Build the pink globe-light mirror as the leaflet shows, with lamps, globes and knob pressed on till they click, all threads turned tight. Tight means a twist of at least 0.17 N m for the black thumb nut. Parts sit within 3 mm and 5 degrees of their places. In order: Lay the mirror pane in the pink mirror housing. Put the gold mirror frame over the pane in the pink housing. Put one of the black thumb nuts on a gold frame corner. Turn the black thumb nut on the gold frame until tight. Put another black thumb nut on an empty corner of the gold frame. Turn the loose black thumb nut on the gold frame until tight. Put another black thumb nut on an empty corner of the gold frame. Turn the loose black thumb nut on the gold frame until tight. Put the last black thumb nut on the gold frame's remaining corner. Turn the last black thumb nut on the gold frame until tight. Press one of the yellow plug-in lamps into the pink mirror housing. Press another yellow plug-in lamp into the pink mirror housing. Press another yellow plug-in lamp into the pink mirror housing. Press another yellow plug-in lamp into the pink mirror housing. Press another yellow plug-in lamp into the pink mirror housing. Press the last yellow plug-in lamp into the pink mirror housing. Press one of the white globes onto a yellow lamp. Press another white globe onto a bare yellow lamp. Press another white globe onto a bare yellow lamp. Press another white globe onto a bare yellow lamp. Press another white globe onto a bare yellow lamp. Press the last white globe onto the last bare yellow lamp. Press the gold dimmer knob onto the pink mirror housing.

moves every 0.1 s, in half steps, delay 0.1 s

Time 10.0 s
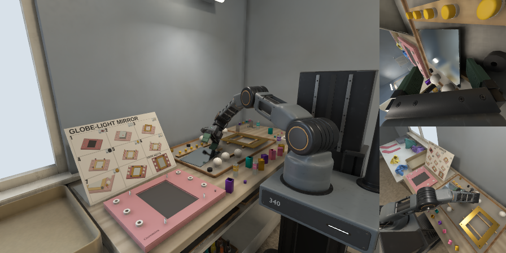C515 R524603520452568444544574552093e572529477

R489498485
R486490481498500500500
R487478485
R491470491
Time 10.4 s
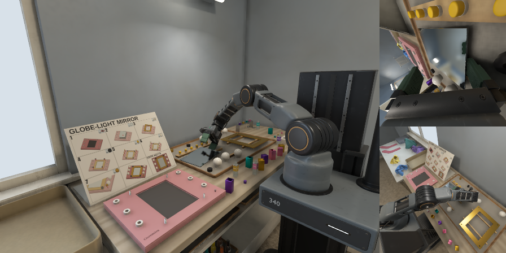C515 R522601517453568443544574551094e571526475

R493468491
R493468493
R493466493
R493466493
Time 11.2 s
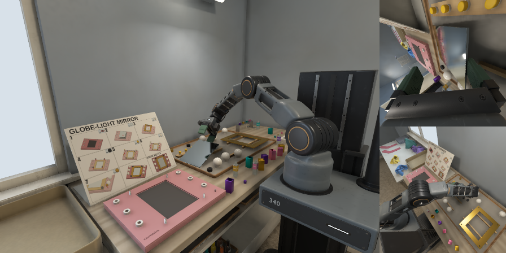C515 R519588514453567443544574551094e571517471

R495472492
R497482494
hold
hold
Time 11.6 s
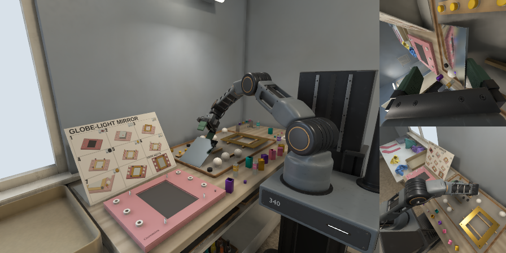C515 R519584512453567443544574551094e571514470

hold
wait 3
R493488493508500495500
R487480485515500489500
R482474477519500484500
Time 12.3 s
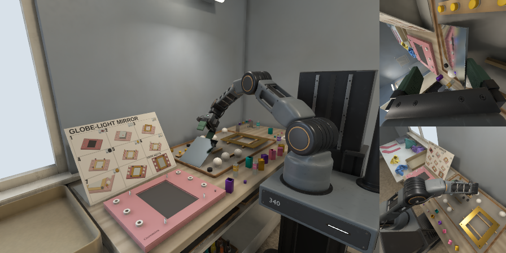C515 R517582511455572447546569555094e570511467

R482476477519500484500
R480478476519500484500
R480478476519500484500
R480482474519500484500
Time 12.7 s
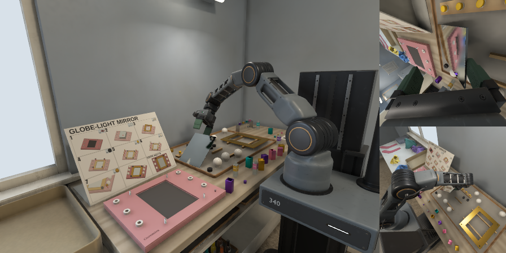C515 R513577506464583458554556563094e568503459

R478484474519500484500
R477486472517500484500
R477490472517500484500
R480498476515500487500
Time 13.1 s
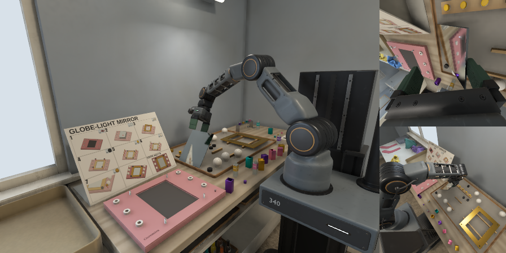C515 R509574502473591468559542569094e566498453

R482502481511500491500
R491504489506500495500
hold
R500500498
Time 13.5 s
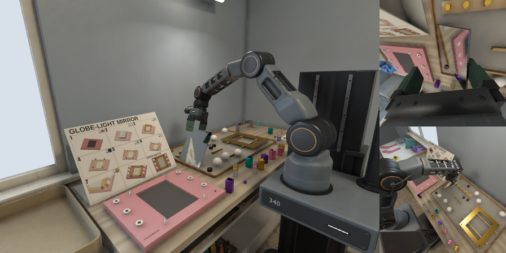C515 R507575499478594474561534572094e565496449

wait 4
R500500500500500500460
R500500500500500500460
R500500500500500500460
hold
R498500500500500500460
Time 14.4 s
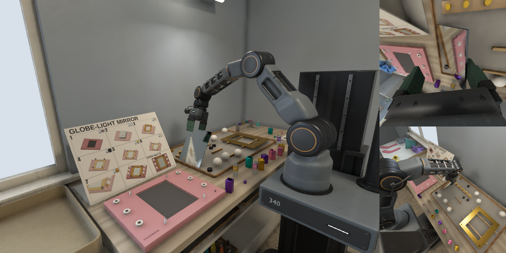C515 R507575499478594474561534572084e565496449

R498500500500500500460
R500500500500500500460
R500500498500500500460
R500500498500500500460
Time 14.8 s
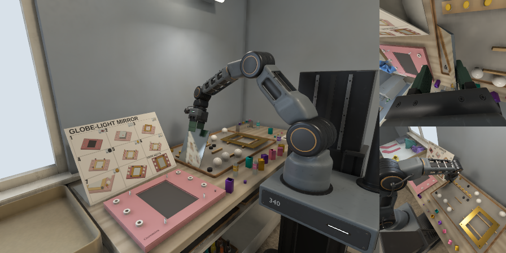C515 R507575499478594474561534572048e564496449

R500500500500500500460
R500500500500500500466
hold
hold
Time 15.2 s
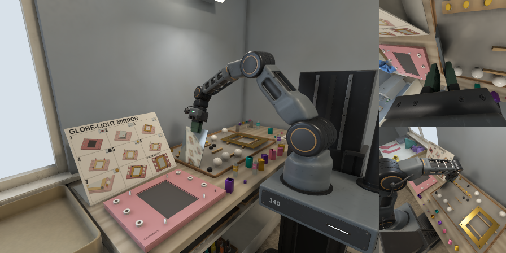C515 R507575499478594474561534572007e565496449

hold
hold
hold
R504486504
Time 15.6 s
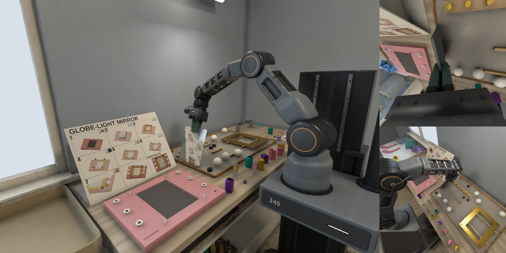C515 R506574498477594473561535571004e565496449

R505460506
R502426502502498498500
R499400494498494500500
R491406471496484500500
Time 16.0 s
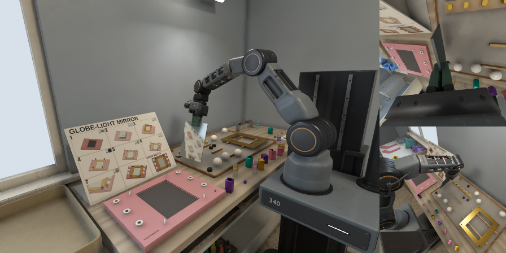C515 R507561499480594474560533573004e566493446

R479436440494466501500
R471470416490452501500
R468488410488448501500
R470496410488448501500
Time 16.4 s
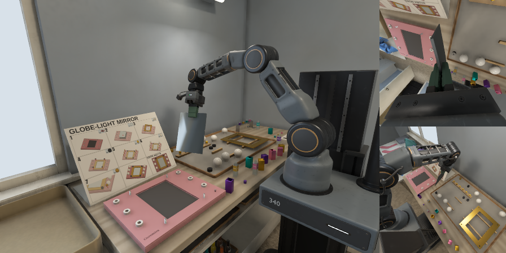C515 R502553484489592463536538585004e564491441

R470498410490448501500
R468500410490448501500
R470498412488448499500
R470498412488448499500
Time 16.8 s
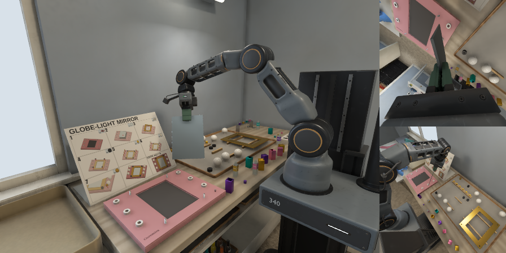C515 R496553468502590456507544590004e560491438

R470498414490448501500
R470498414490448501500
R470498414488448499500
R470500412488448499500
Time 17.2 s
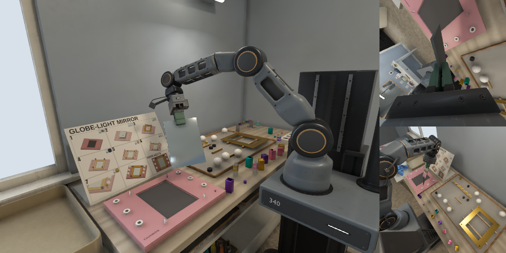C515 R489553447523586454470551581004e551495431

R468506408490450501500
R468516406490456501500
R466530409492464499500
R467542417494476499500
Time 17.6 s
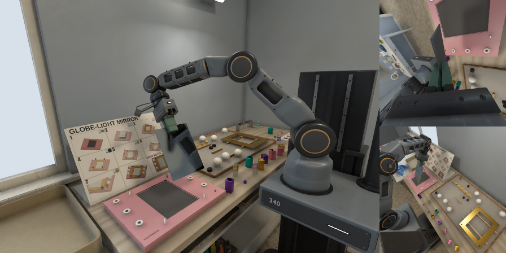C515 R483555431536583458448555565004e545498425

R471550424496488500500
R477550438498496500500
R482542451
R487526469
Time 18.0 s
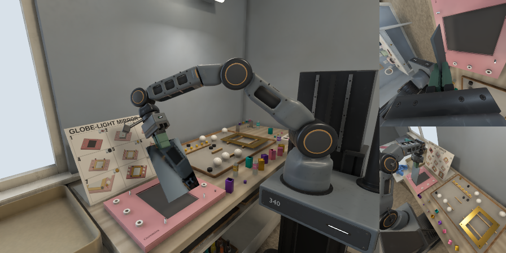C515 R477565416540583460443556559004e538503419

R495510488
R500500498
hold
hold
hold
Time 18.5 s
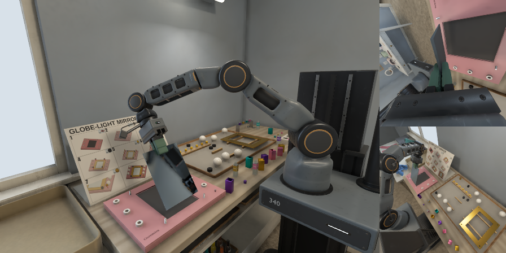C515 R475568413539583460443556560004e536505418

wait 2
R496514502502496496500
R492530503503494494500
R492536501503496494500
R496524500
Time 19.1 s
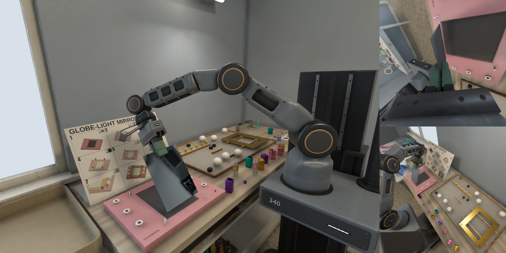C515 R474572414543582462443557559004e533509418

R498512496
R493506493
R489502491
R489500491
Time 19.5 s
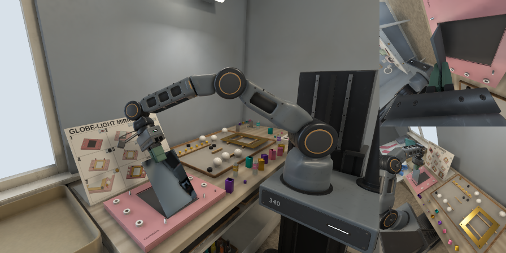C515 R473575413543582463443557559004e532511417

hold
R495500494
hold
hold
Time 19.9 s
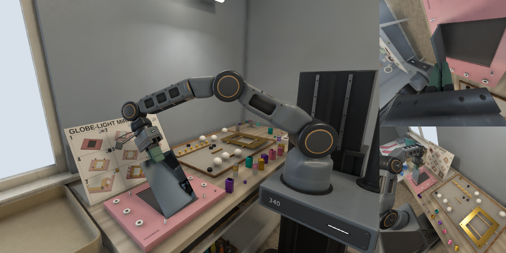C515 R472575412545582464443557559004e531512417

R504502500496504504500
R512502505494506505500
R514504505494506505500
R514502503496504504500
